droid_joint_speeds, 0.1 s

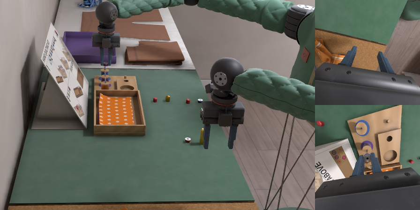R joints 94 53 -95 90 92 -88 -47, 853 -386 116, 0 0 -100, -99 12 0, 19. L joints 100 73 -92 118 -85 94 -52, 649 429 181, 0 0 -100, -99 11 0, 59. Torso joints 571. Camera 1134 1622 891, -22 -88 -43, -97 22 6

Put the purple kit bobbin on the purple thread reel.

[0.15, -0.03, -0.15, -0.04, 0.10, 0.03, -0.02, 0.88, 0.10, -0.02, 0.06, -0.03, 0.10, 0.13, 0.00, 0.46, -0.089]
